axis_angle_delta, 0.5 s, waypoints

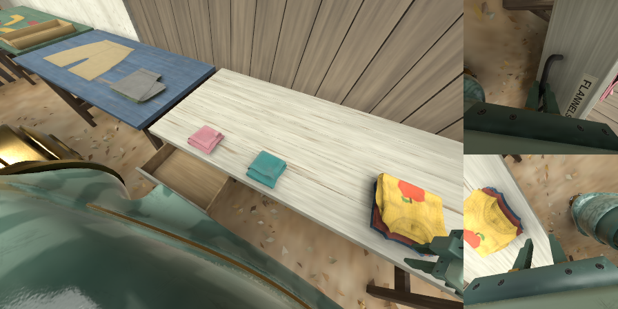R 355 -327 942, 14 1 -99, -96 26 -13, 32. L 155 402 669, 78 -3 -63, 63 2 78, 10. Base. Head 32 56. Camera 123 38 1373, 47 30 -83, 53 -85 0

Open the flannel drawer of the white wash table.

right position: -0.1 0.0 0.0; rotation: -0.92 -0.24 0.32 0.3
left position: -3.4 0.2 0.1; rotation: 0.13 0.90 -0.41 0.9; gripper: 0.0
base: 0.0 0.0 0.0
head: -0.2 0.0
